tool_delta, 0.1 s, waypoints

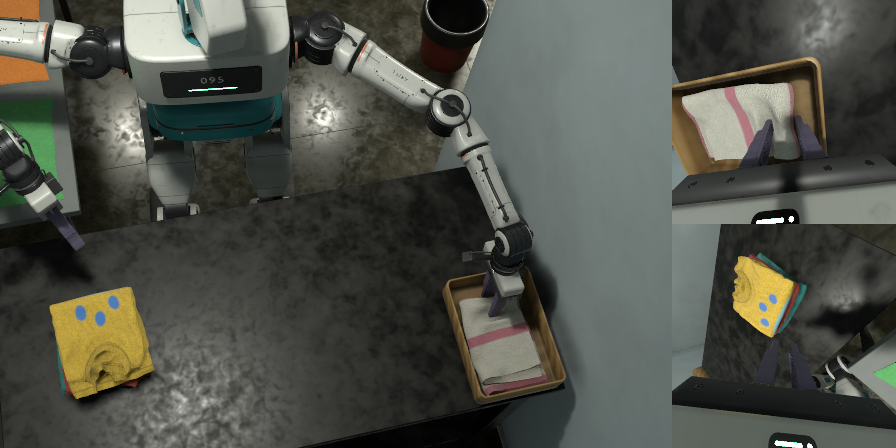R -423 1712 753, 39 86 -33, -51 50 70, 20. L 494 1853 689, 4 98 -17, -21 17 96, 40. Base. Camera 1882, 7 90 43, 100 -7 0

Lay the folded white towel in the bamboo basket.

R500500500 L499504497498500500499 B500500500
